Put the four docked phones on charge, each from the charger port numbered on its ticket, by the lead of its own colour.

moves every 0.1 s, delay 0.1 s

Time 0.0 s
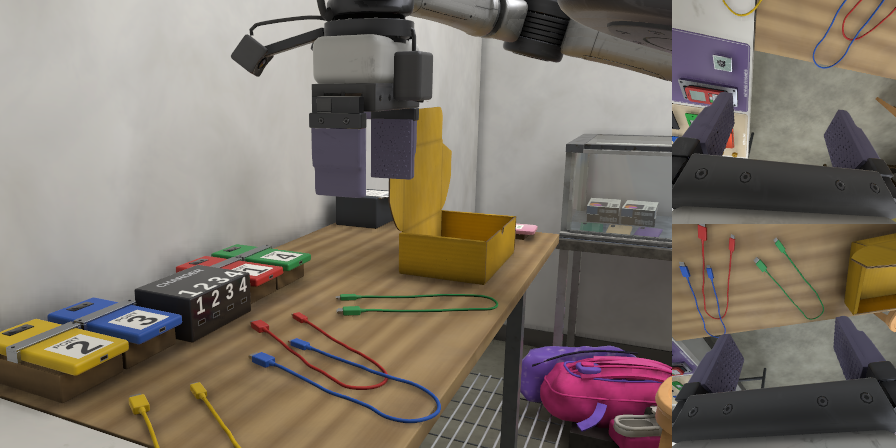C512 R519512483500600500545500589094e589478522 L510521378500600500545500589094e536487301

hold
B505500500
B517500500
B533499500
B546499500
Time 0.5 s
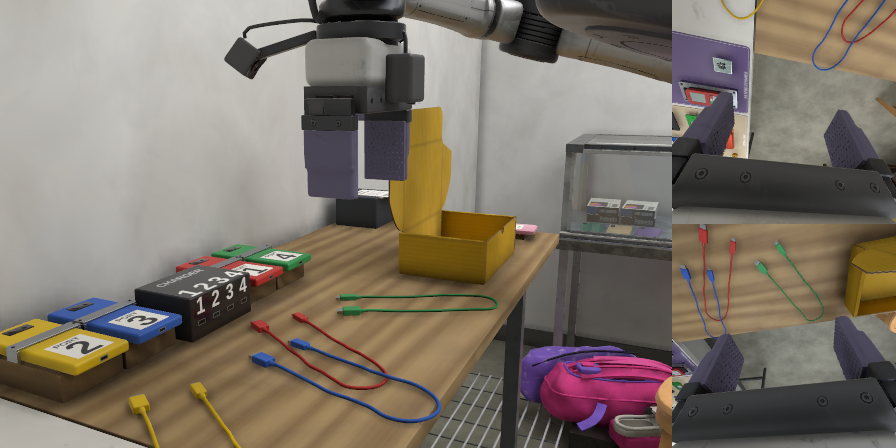C512 R514513485500600500545500589094e583478525 L505522381500600500545500589094e530487305

B553500500
B553500500
B546499500
B533499500
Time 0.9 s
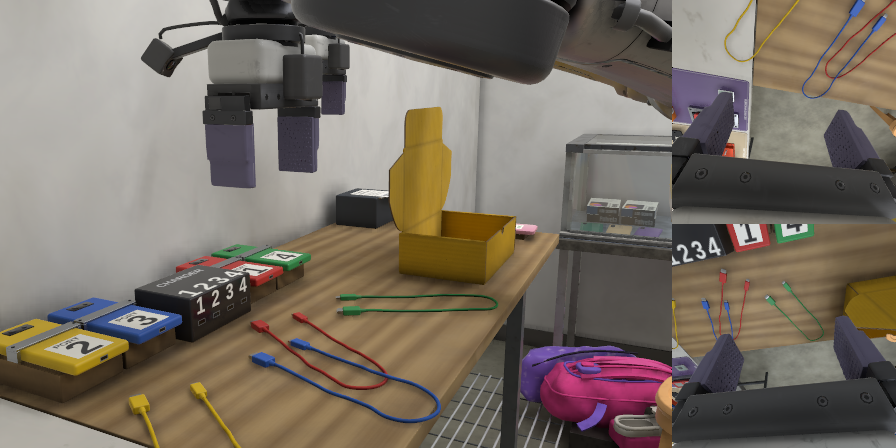C512 R493512496500600500545500589094e564478535 L484521391500600500545500589094e510487315

B516500500
hold
hold
hold
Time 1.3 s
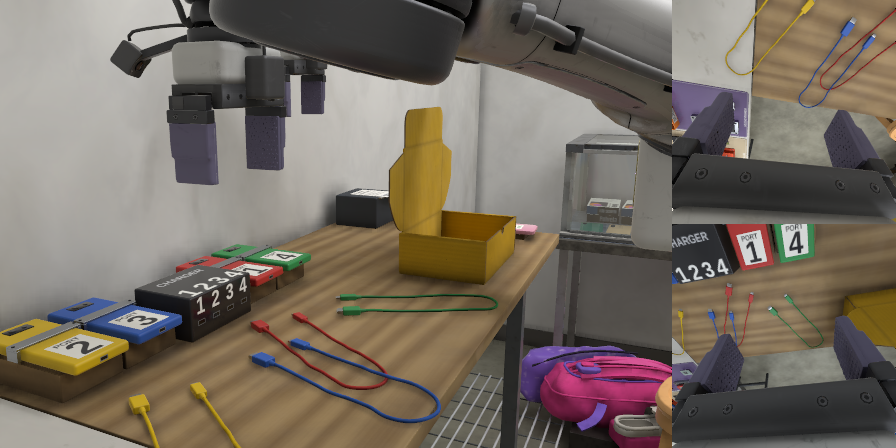C512 R490513497500600500545500589094e560478537 L482521393500600500545500589094e507487317

hold
hold
hold
hold
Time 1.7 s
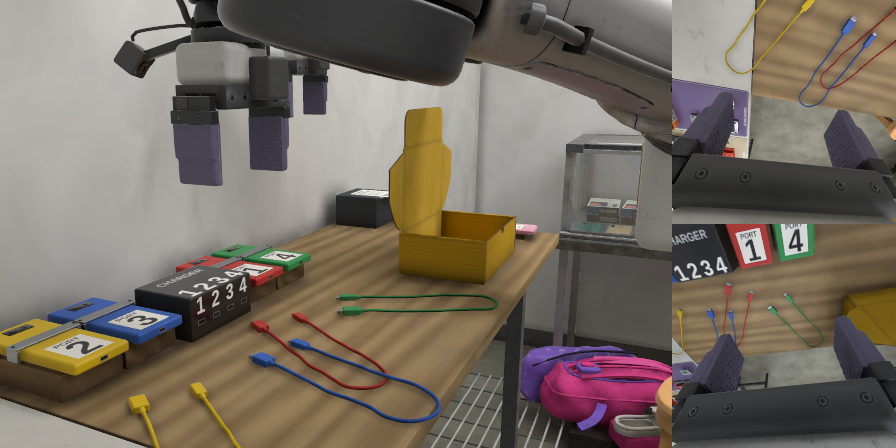C512 R490512498500600500545500589094e560478537 L482521393500600500545500589094e507487316

hold
hold
R508499500500496501500 L499506508500502500460
R518499500500492502500 L499513518500505500460
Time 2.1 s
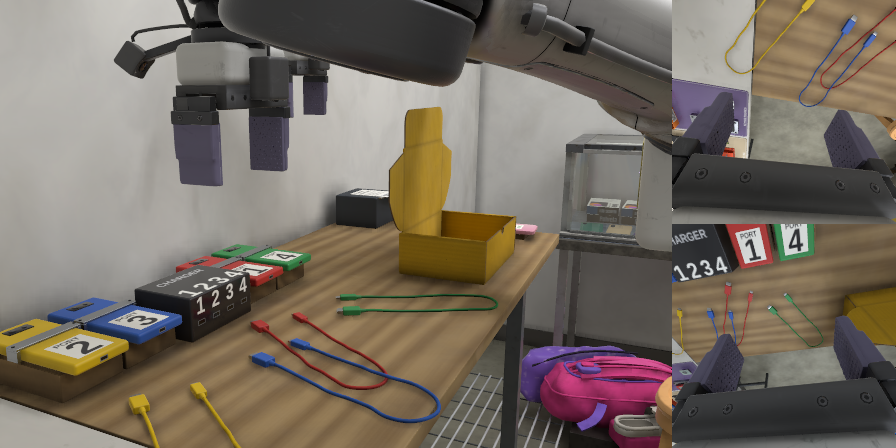C512 R491512497499600500543500590094e561478538 L481522394500600500546500589094e506487317

R529498501500487503500 L499521530500507500460
R536498500500484503500 L499526537500509500500
R539498500499482503500 L498529541500510500500
R540498500499482504500 L497529541500510500460
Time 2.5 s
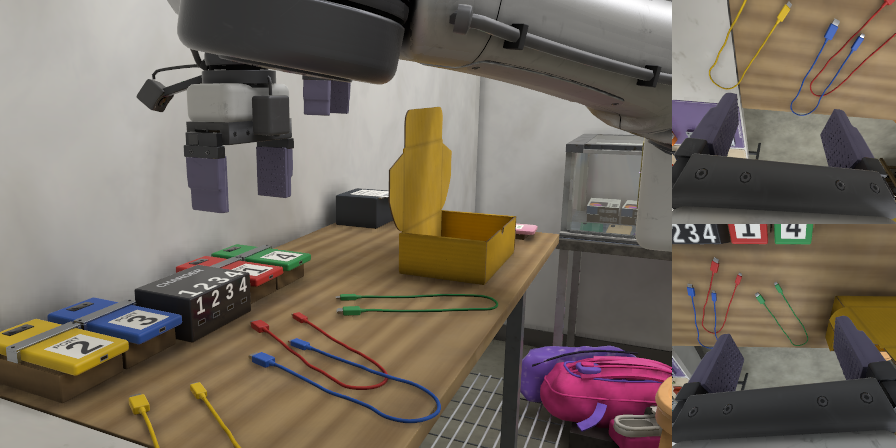C512 R505511497495600499522502597094e570479548 L481533409500600500557500582077e498488329

R540498500499482504500e527500523 L497529541500510500460e480503537
R540498499500482503500 L498529541501510500461
R540497499500482503500 L498529541501510501500
R540498499499482504500 L498530541500510501500
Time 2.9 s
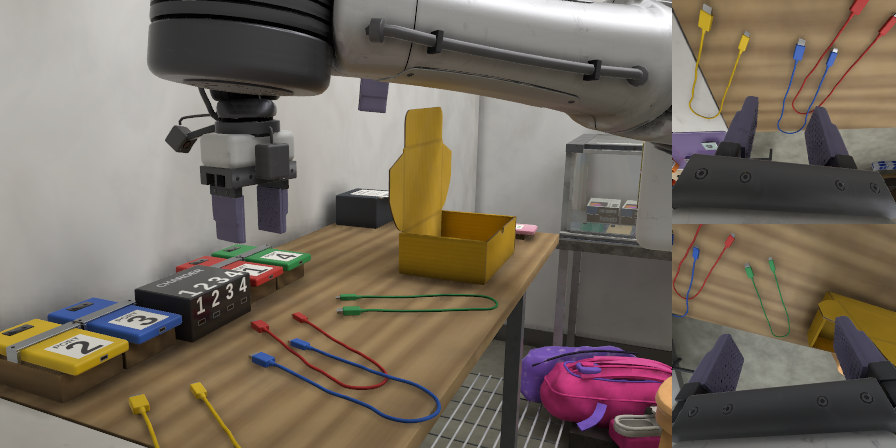C512 R522510497489599497495502600094e582479557 L480545427500600500568500573041e490491346

R541498500499482504500 L498530542500510500500
R541498500499482503500 L498529542500510500500
R540497499499481503500 L497528540500510500500e491513542
R539498499500482503500 L497527537501510500500e494512540
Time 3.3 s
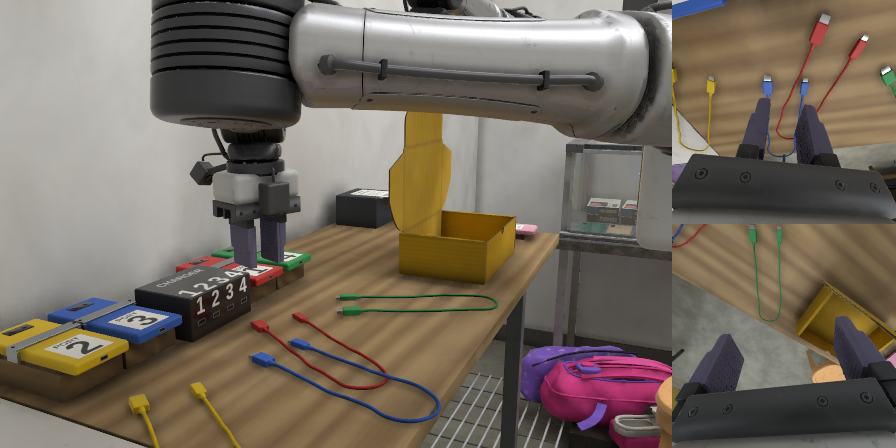C512 R539509496484598492469502595094e594481564 L479558444500600499579500562029e485497365

R539498499500482504500 L498521529501508501500
R538499499499483503500 L500514518500505501500
R530497499499487502500e524499508 L500505509
R520499499500491501500 L499503503
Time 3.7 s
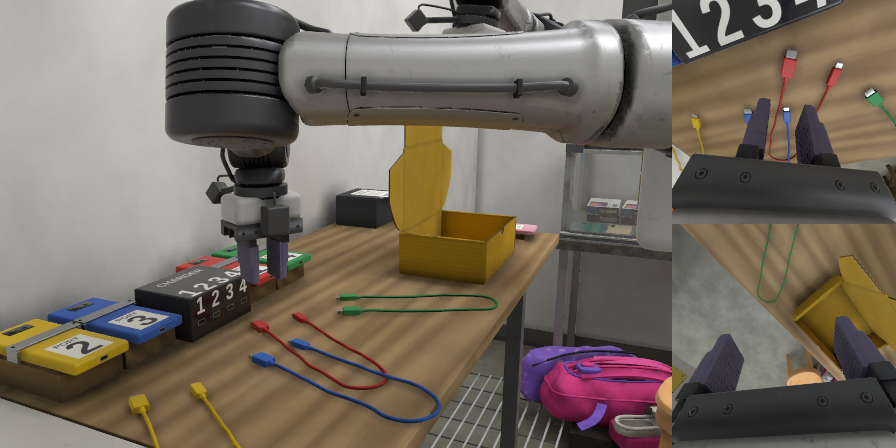C512 R555509496481598488447500585094e605483569 L479565454500600500583501555029e484500374

R510500499500495501500
R503500500 L499500500
hold
hold
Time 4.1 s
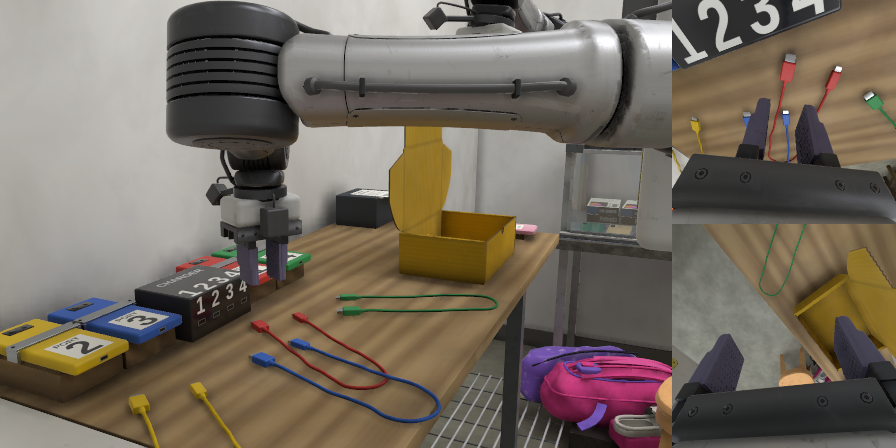C512 R557508495481597487443500582094e608483569 L479565454499600500583501555029e484500374

hold
hold
L500512501500501499497
L499525503
L500536503500501500500
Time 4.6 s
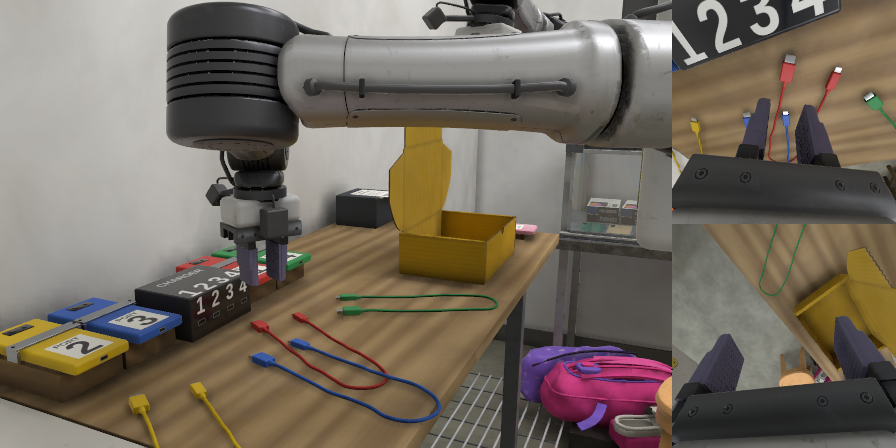C512 R557508495481597487443500582094e607483569 L479568454500600500584500555029e484504376

L500537501
L500530500e501515504
L499520500e501508503
L499510500e500502503
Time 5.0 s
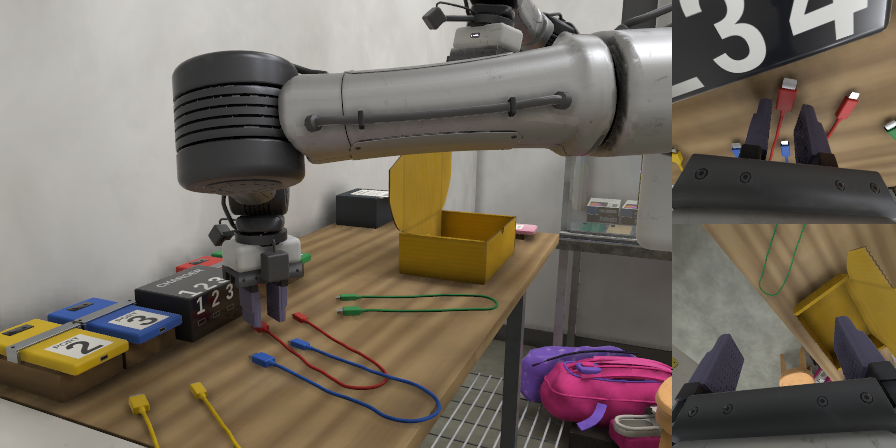C512 R557508495481597487443500582094e607482569 L479582455500600500584500554026e485510378

L500504500e500502500
Le500501499
hold
hold
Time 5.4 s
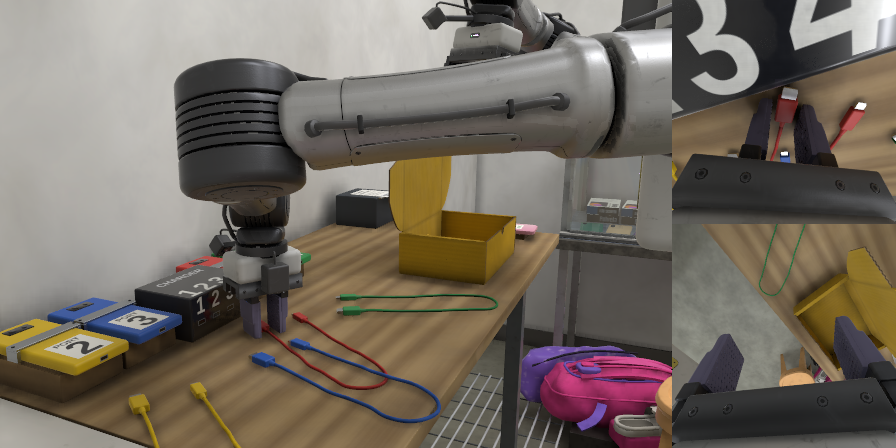C512 R557508495481597487443500582094e607483569 L479584455500600500584500554026e485511378

hold
L500500500500500500474
hold
hold
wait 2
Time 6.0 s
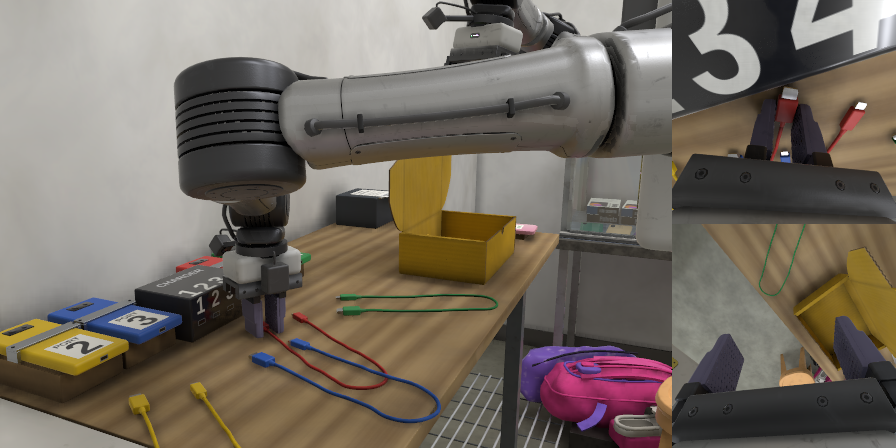C512 R557508495481597487443500582094e607483569 L479584455500600500584500554016e485511378

hold
L500493500
L500481500
L497473497500496500500
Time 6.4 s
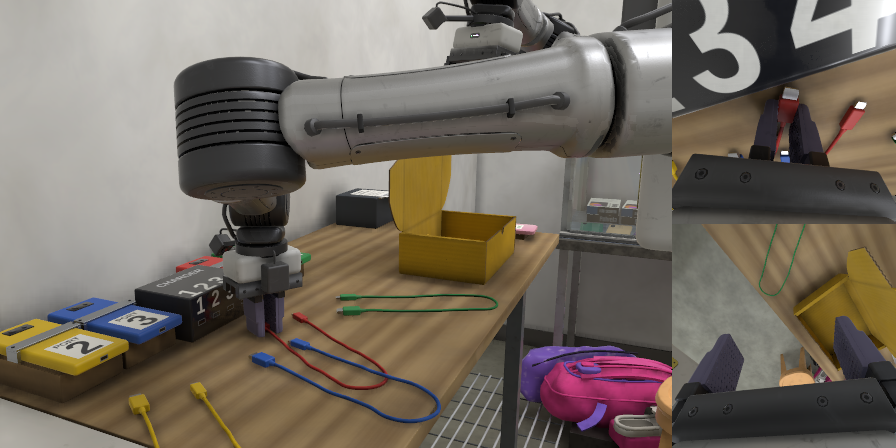C512 R557508496481597487443500582094e607483569 L479582455500600500584500554016e485509377

L494474492500490500500
L491481488500485500500
L489492486500482500500
L489501485500480500500e501498487
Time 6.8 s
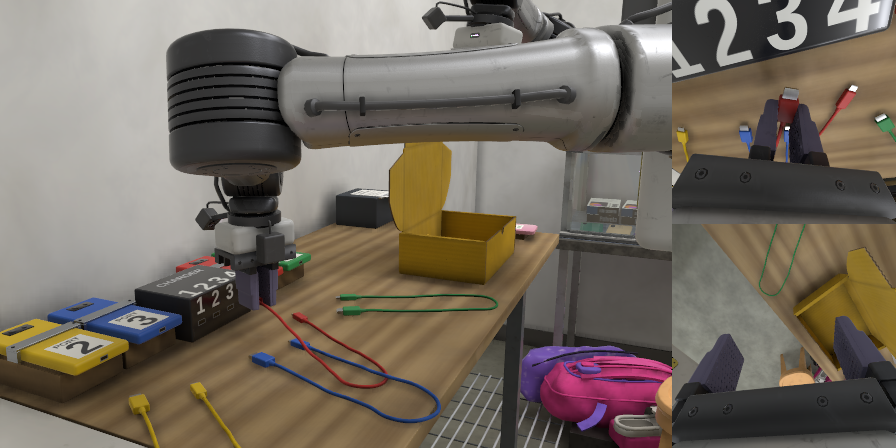C512 R557508495481597487443500582094e608483569 L476572451500600500574500567016e484505372

L489503485500480500500e501499487
L489507487500482500500e501500489
L489514489500485500500
L489514495500490500500
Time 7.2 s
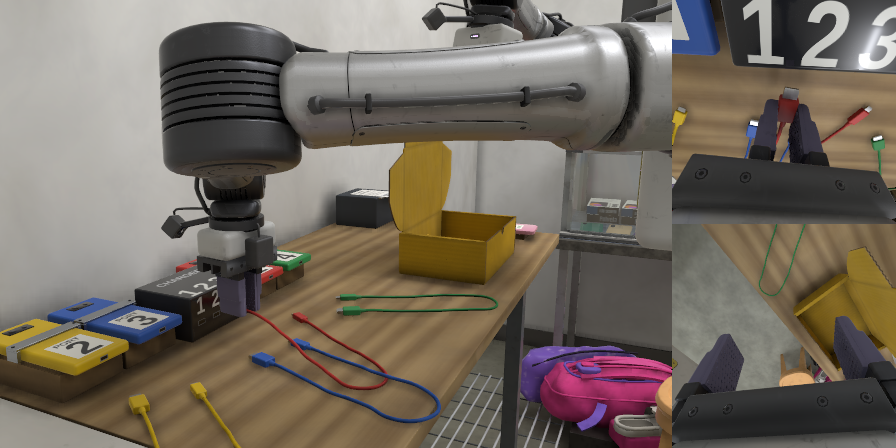C512 R557509495481597487443500582094e607483569 L471574445500600500552500585016e485506368

L490512500500495500500
L492507503
L495503503
hold
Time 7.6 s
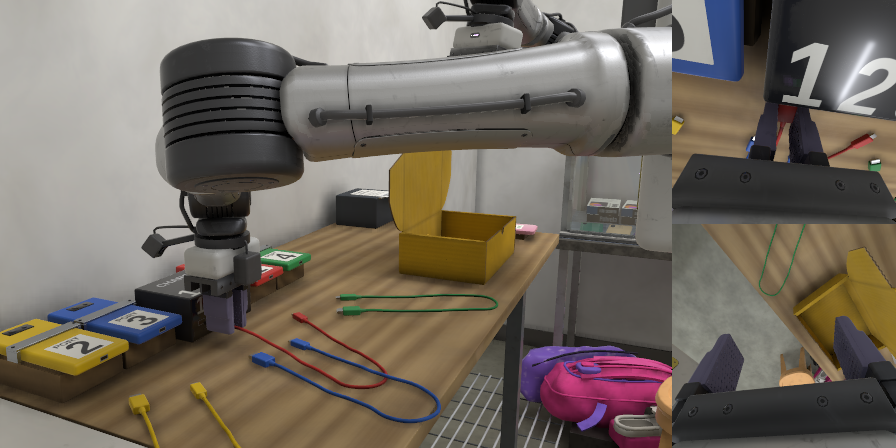C512 R557508496481597487443500582094e607483569 L467579445500600500546500589016e485508369

hold
hold
hold
L498500501
L497500501
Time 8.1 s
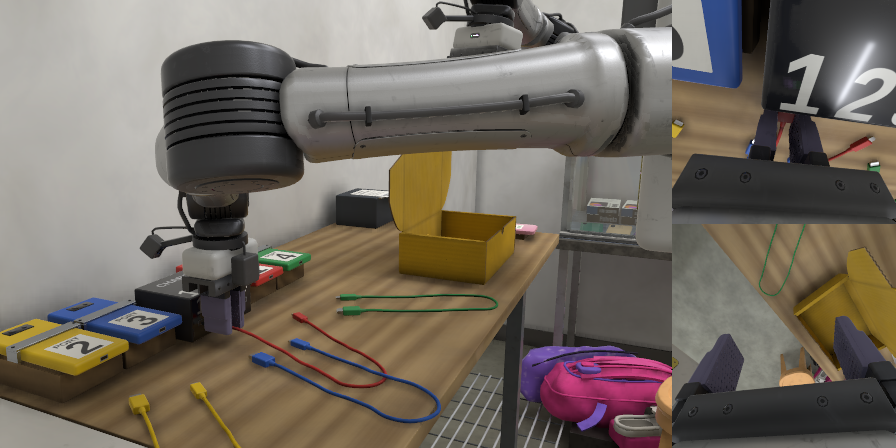C512 R557508495481597487443500582094e607483569 L466579445500600500546500589016e485508370

L496500502
L496500502
L495500503
L493500504
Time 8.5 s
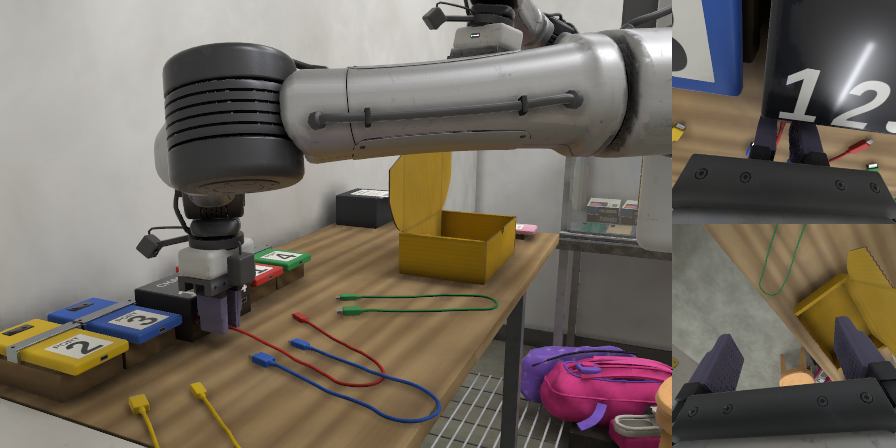C512 R558508495481597487443500582094e607483569 L465579446500600500547500589016e485508371

L491500505
L490500505
hold
hold
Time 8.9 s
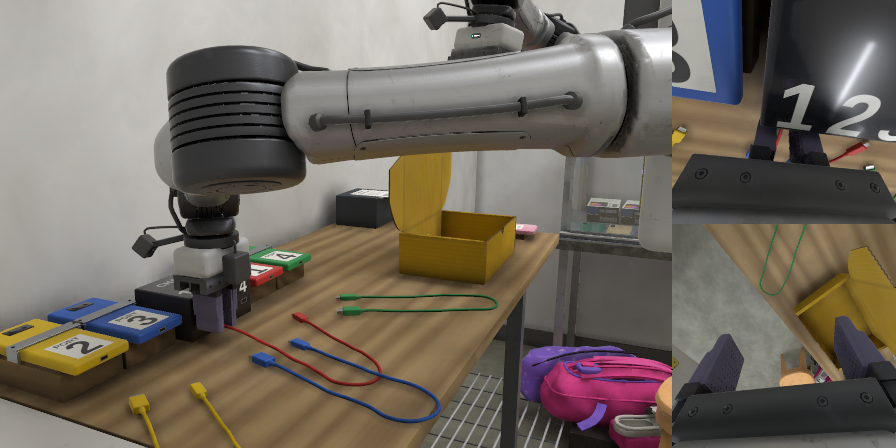C512 R558509495481597487443500582094e607483569 L464579447501600500546500589016e485508372

L497500501
L500500500
hold
L500500500
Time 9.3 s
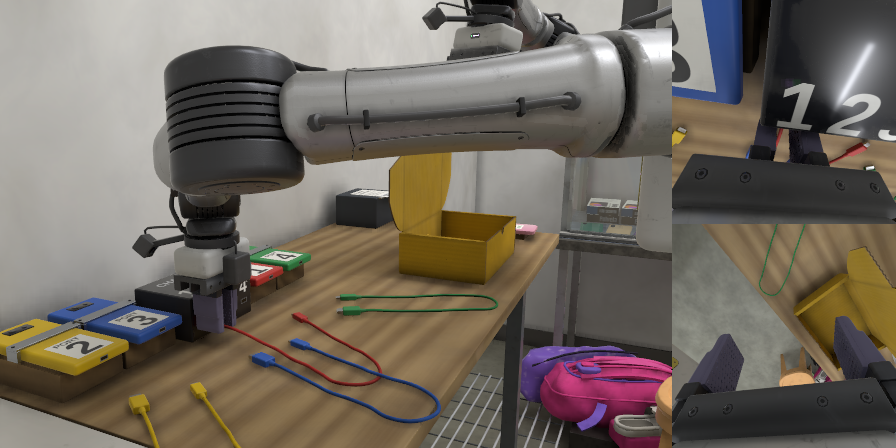C512 R557508496481597487443500582094e607483569 L464579447500600500546500589016e485509371

hold
hold
L500500500500500500510
L500500500500500500507
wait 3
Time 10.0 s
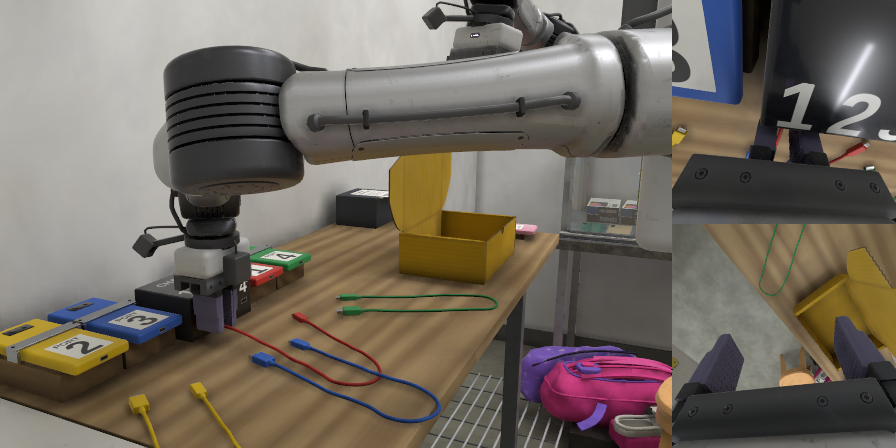C512 R557508496481597487443500582094e607483569 L464579447500600500546500589021e485509371

hold
L501495500
L504485498
L508475499500502500500
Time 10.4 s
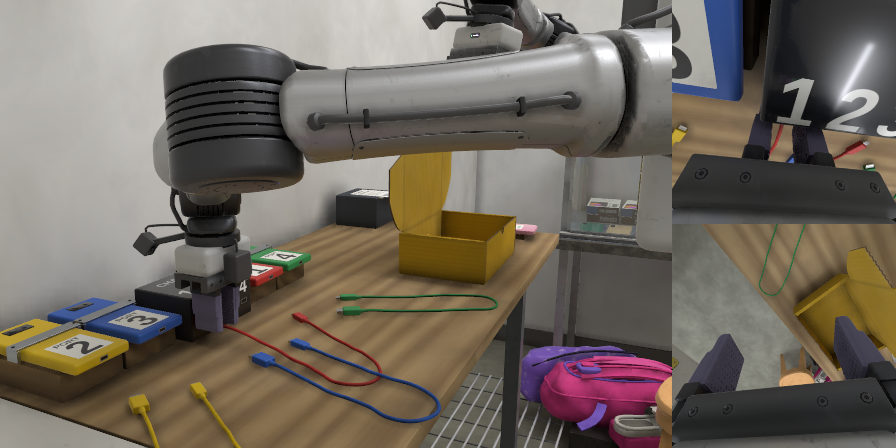C512 R557508496481597487443500582094e607483569 L465576446500600500546500589023e485507370

L514469502500504500500e499480496
L520474509500508500500e499484503
L525486518500513500500e499493513
L528497525500516500500e499499520
